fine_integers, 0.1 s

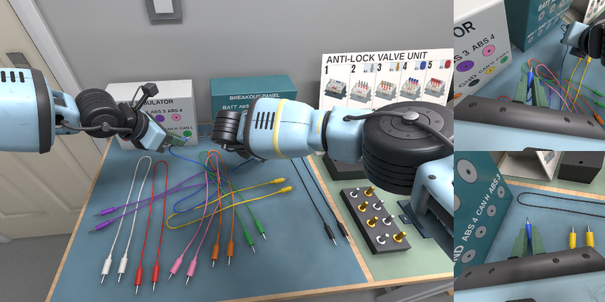R 650 -118 47, 40 -55 -74, -81 -58 -1, 11. L 616 129 121, 44 -51 -74, -76 -64 -1, 11. Base. Head 0 46. Camera 195 -1 514, 70 0 -72, 0 -100 0
65011,-11761,4700,23651,-12158,9234,1080,61619,12854,12149,24249,-11303,9501,1076,0,0,0,-2,7998

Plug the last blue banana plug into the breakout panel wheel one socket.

64074,-7870,9039,25139,-10012,9751,0,60898,17943,13190,25577,-9281,10002,0,0,0,0,-3,7990
